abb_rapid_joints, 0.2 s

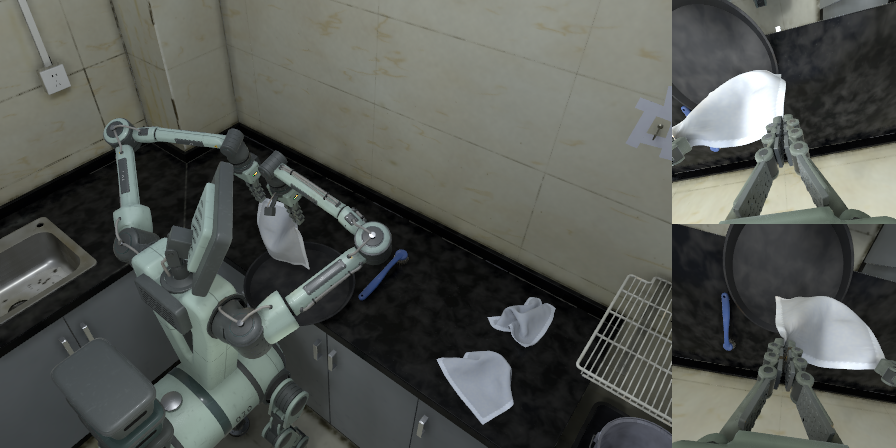R joints 107 20 -79 109 94 -100 89, 476 19 983, 30 0 -95, 0 100 0, 3. L joints 130 53 -105 122 -76 87 -113, 476 181 981, 29 1 -96, -1 100 1, 1. Torso joints 286. Camera -327 -827 2027, 56 48 -68, 65 -76 -1
T_ROB_R: MoveAbsJ [107.5,19.9,-79.1,108.5,93.6,-100.2,88.8], vmax, fine, tool0;
T_ROB_R: g_MoveTo 2.9;
T_ROB_L: MoveAbsJ [130.3,52.9,-104.8,121.6,-76.0,87.0,-113.4], vmax, fine, tool0;
T_ROB_L: g_MoveTo 0.9;
Set_torso [286.3];

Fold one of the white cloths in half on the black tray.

T_ROB_R: MoveAbsJ [109.1,25.9,-81.3,112.5,95.8,-98.4,87.2], vmax, fine, tool0;
T_ROB_R: g_MoveTo 4.5;
T_ROB_L: MoveAbsJ [129.3,47.9,-104.0,121.5,-75.4,85.0,-109.1], vmax, fine, tool0;
T_ROB_L: g_MoveTo 0.0;
